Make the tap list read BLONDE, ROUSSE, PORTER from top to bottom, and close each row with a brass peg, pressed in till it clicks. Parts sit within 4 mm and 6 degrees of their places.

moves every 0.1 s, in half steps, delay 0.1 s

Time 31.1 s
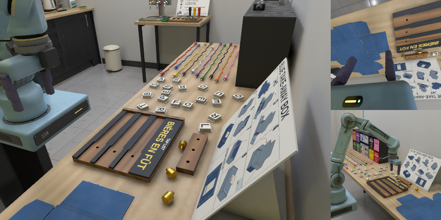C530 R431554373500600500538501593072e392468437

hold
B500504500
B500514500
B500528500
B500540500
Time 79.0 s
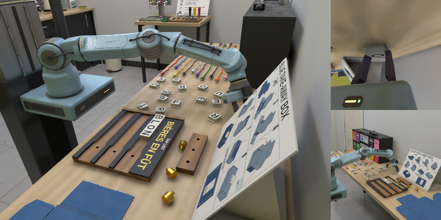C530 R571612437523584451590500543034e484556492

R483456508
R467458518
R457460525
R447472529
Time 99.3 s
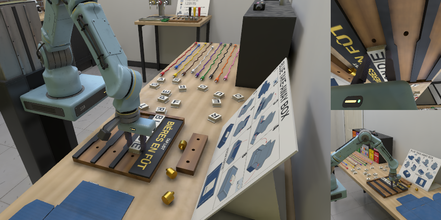C530 R470610395500600500408500538035e431500437

R500502500500500500507
hold
hold
hold
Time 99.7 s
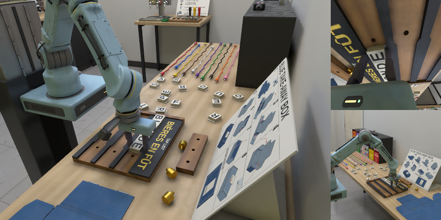C530 R470610395500600500408500538042e431500437

hold
R498484507500498500500
R500468520
R509468553500494500500
R521480582500492500500
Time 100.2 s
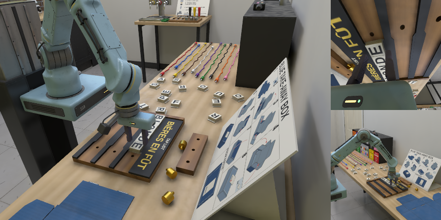C530 R470605398500600500407500537042e430497439

R528490598500490500500
R525496598500490500500
R525500598500490500500
R526500600500490500500e523482556
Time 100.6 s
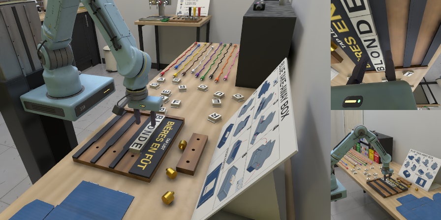C530 R475604419500600500405500530042e432491450

R525500598501490501500e523484556
R525502598501492501500
R526504597501492499500
R525510592501490499500
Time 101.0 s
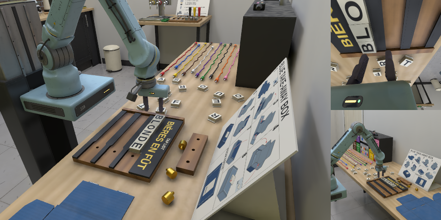C530 R482604443500600500403500522042e438487464

R518516574500492500500
R513520551500494500500
R507516527
R503510509
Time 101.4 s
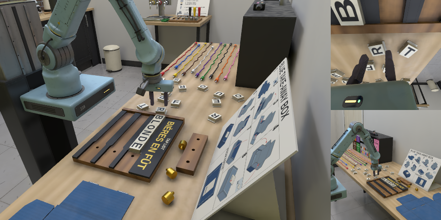C530 R485607455500600500402500518042e442487469

R500504500
R500502500
hold
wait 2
R503514500
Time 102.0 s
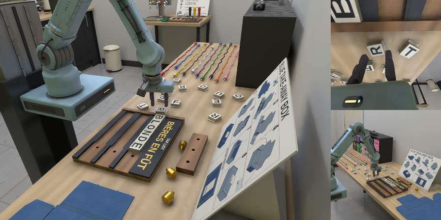C530 R485608455500600500402500518042e443488470

R506526500
R506528500
R503520500
R500510500
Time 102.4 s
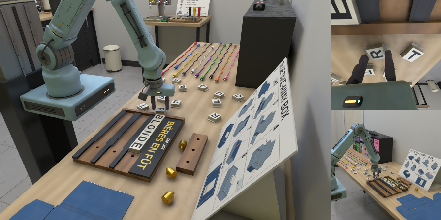C530 R486613455500600500402500518042e446492469

R500504500
hold
R500500500500500500460
R500500500500500500460
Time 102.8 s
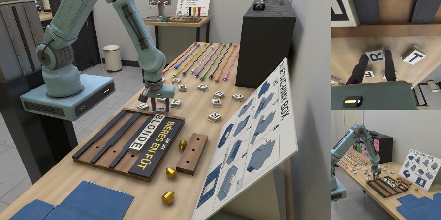C530 R486614455500600500402500518040e447492468

R500500500500500500460
hold
hold
hold
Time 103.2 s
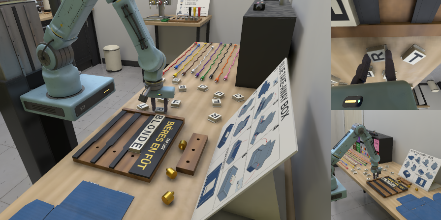C530 R486614455500600500402500518035e447492468

hold
hold
R500480500
R497458494
R484448469500502500500
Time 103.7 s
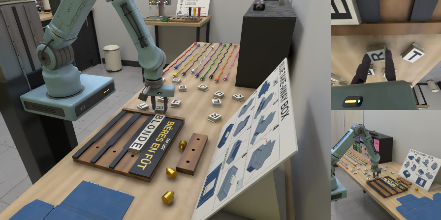C530 R486609455500600500402500518035e444489469

R469448439500506500500
R459464420500506500500
R455480410500506500500e464492462
R455494407501506501500
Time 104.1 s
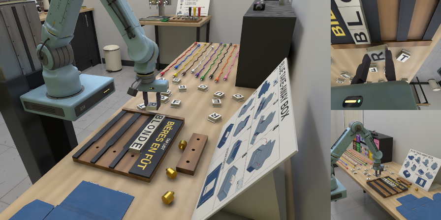C530 R479602441501600500402501521035e436485464

R454498406500506500500
R452502407499506501500
R452502407499506501500
R455500407500506500500
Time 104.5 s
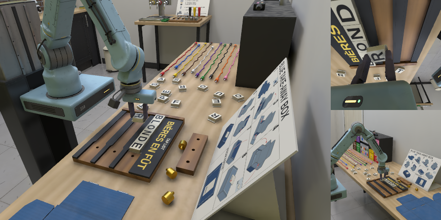C530 R467601418500600500404500526035e428487452

R452498407500506500500
R452500407500506500500
R454500406500506500500
R454500406500506500500
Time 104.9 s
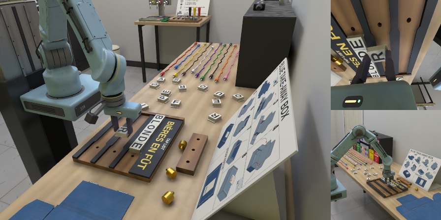C530 R456601398500600500405500531035e421490441

R454502409499506499500
R454506409499506499500
R458512413500506500500e484534457
R467520434
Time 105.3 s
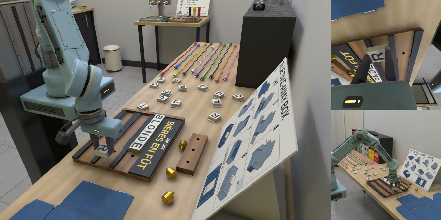C530 R446603378500600500406500535035e415497430

R478526457499504501500
R489520477
R497512491
hold
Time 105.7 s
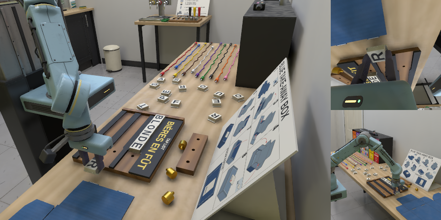C530 R443607372500600500407500537035e415501426

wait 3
R500500500
hold
hold
R504508507501502499500
R507514516
R512512527500502500500
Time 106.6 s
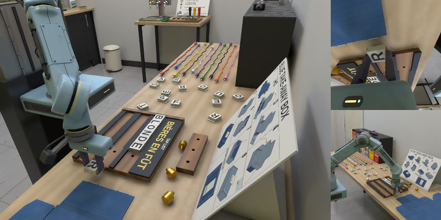C530 R443608372500600500407500537035e415502426

R518506539
R523506558
R528508573
R535506586
